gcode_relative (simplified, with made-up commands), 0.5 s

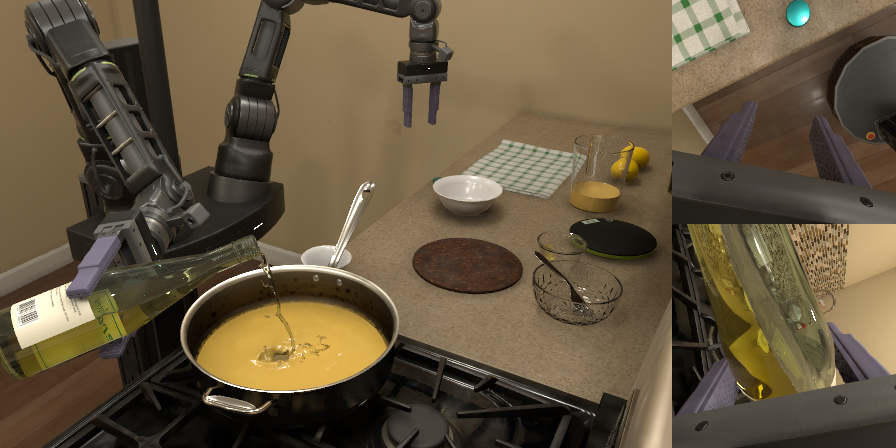R 500 -591 1099, 49 -87 -10, -11 -17 98, 77. L 413 420 1055, 0 0 -100, -62 -78 0, 55. Camera 1029 -922 1483, -49 76 -44, 84 54 -2

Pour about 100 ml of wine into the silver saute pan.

T1 G91 G1 X11.6 Y17.5 Z-10.1 A15.6 B-10.2 C-1.6 S66.4
